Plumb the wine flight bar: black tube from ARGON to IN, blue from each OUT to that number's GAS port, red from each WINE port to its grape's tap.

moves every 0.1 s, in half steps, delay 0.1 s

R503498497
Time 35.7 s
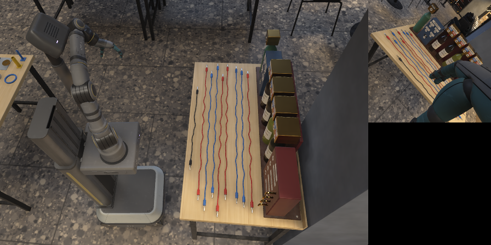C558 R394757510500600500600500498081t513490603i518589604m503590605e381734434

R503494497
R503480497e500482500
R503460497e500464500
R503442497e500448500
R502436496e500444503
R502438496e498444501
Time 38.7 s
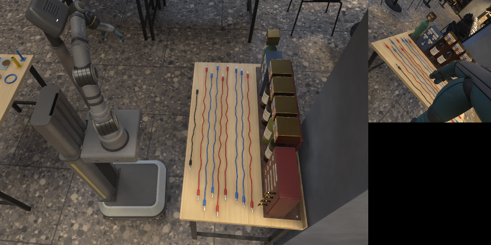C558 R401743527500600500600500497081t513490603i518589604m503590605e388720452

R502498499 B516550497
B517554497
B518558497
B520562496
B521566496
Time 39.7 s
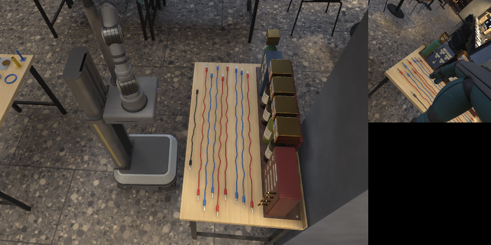C558 R427743590500600500600500494081t513490603i518589604m503590605e412720515

B524575496
B524575495
B524574495
B523574496
B523572496
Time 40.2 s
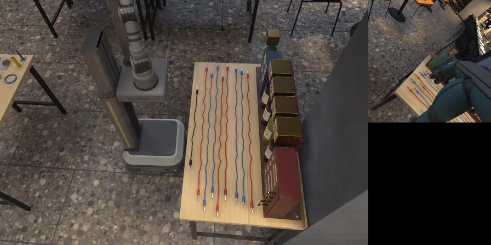C558 R441743623500600500600500493081t513490603i518589604m503590605e427720552

B522570496
B522568496
B521565496
B520561496
B518557496
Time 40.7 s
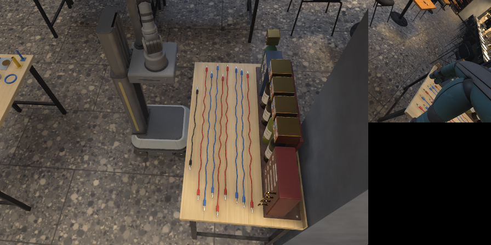C558 R457743657500600500600500491081t513490603i518589604m503590605e441720585

B517553497
B515549497
B514544498
B512539498
B511534498
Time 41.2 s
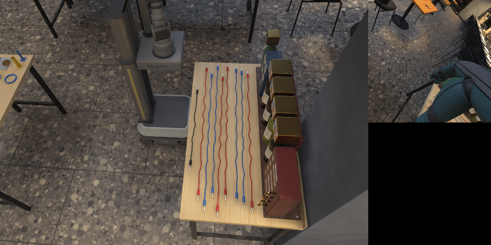C558 R469743683500600500600500490081t513490603i518589604m503590605e451720608

B509528498
B507522499
B505516499
B503511499
hold
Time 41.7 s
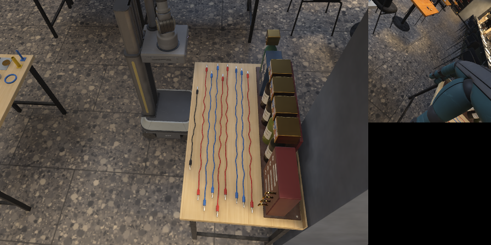C558 R473743693500600500599500490081t513490603i518589604m503590605e455720618

hold
hold
hold
hold
hold
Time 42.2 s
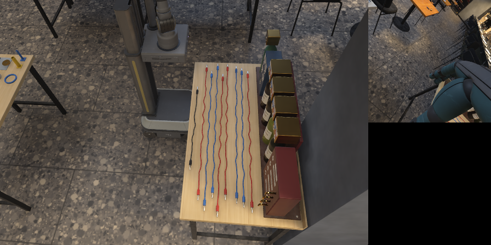C558 R473743693500600500599500490081t513490603i518589604m503590605e455720619

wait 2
R505502496498500501500
R510510494494498505500
R519522492488494510500
R529536488482490515500
R540552482475488523500
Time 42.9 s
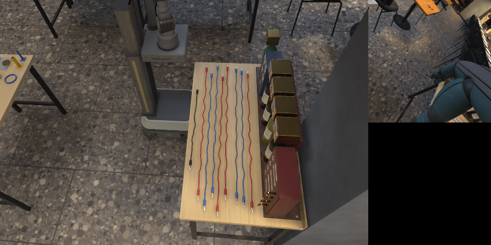C558 R475746692496600495600504492081t513490603i518589604m503590605e456720619

R547566476470484533500
R557578468465482542500
R562586458466478552500
R567594449469476563500
R569598439477474572500
